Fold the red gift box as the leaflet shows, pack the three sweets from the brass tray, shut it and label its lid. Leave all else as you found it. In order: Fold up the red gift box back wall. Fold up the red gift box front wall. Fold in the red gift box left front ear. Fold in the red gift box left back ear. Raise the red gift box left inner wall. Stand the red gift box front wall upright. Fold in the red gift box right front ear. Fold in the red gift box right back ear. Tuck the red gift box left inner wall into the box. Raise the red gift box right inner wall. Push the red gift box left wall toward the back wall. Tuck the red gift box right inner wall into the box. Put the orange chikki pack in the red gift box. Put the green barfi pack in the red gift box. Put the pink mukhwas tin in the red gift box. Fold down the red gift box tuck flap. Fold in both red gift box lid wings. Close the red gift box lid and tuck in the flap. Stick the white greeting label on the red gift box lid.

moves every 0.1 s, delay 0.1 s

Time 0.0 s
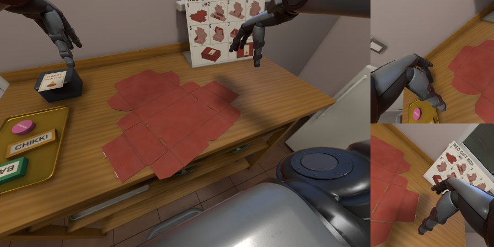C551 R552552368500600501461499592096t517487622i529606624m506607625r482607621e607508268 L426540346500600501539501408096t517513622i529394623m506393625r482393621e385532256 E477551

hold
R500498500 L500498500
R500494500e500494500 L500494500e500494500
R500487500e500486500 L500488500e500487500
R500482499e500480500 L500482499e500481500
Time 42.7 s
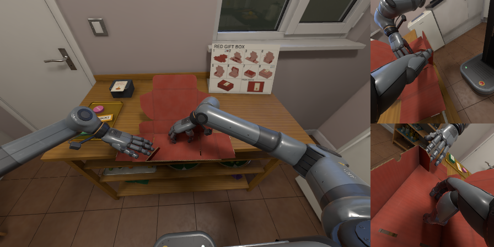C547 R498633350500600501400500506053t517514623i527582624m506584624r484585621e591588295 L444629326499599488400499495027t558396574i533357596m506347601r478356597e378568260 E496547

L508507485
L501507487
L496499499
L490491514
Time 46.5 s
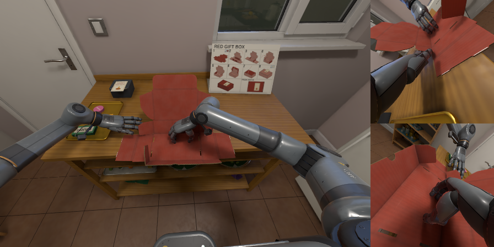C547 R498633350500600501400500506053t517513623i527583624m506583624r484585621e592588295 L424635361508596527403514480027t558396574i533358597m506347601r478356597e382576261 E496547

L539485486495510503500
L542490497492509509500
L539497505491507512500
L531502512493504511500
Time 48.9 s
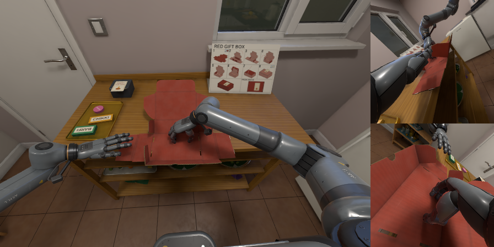C547 R498633350500600501400500506054t517513623i527583624m506584624r484585621e591588295 L426633326546585526423553464028t558396574i533357596m506347601r478356597e377578225 E496547

L503506480504490488500
L502505485503492491500
L502504490502495494500
L502503496501497497500
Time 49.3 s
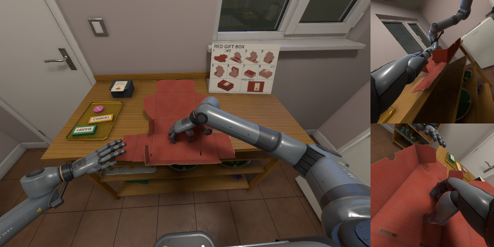C547 R498633350500600501400500506054t517513623i527583624m506584624r484585621e591588295 L427635317554575538437566458028t558396574i533357596m506347601r478356597e382583211 E496547

L501502501500499499500
hold
hold
hold
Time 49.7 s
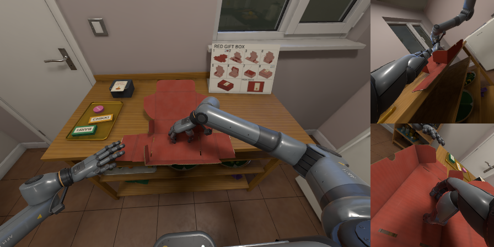C547 R498633350500600501400500506054t517513623i527583624m506584624r484585621e591588295 L428635316555574539439567457028t558396574i533357596m506347601r478356597e383584210 E496547

Lt510508505i499505506m500502503
Lt523533521i498515515m500512511r501506506
Lt514562538i497524520m500526518r502514512
Lt480585544i497530520m500531517r503527519
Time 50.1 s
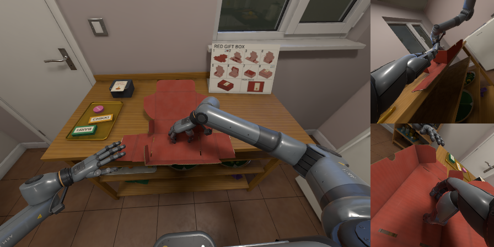C547 R498633350500600501400500506054t517513623i527583624m506584624r484585621e591588295 L428635316555574539439567457043t579426593i532371610m506360613r479362603e383584211 E496547

Lt440585529m500530511r503526517
Lt444558511i499513506m500520505r502521511
Lt470528499m500512502r501512505
Lt488511497i500502501
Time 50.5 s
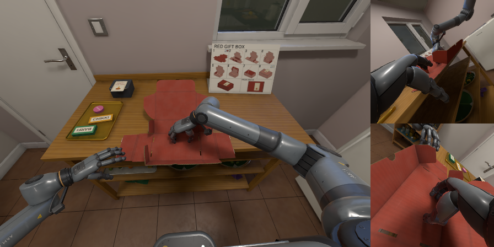C547 R498633350500600501400500506054t517513623i527583624m506584624r484585621e591588295 L428635316555574539439567457096t522508623i529393623m506391624r482391620e383584211 E496547

Lt495499500i499507502m500504501r500505501
L501503500502499497500t496491501i499514502m500508501r501509500
L503506498505497494500t498487501i498516501m500513500r501512500
L505508495507495491500i499512500m500512500r501512500
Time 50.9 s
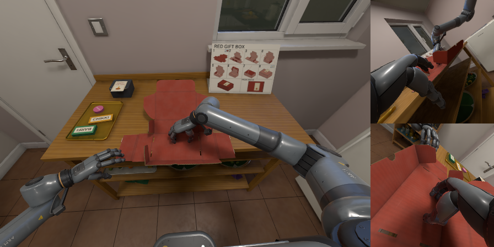C547 R498633350500600501400500506054t517513623i527583624m506584624r484585621e591588295 L428636316557570543443571459083t517504623i528407625m506401625r483401621e385587208 E496547

L506510494509494489500i499511500m500511500r501512500
L506511494511494488500i500505500m500512500r501512500
L507511493511494487500t500497498i500505500m500511500r501510500
L508511494511494487500t500491500i500503500m500505500r500505500
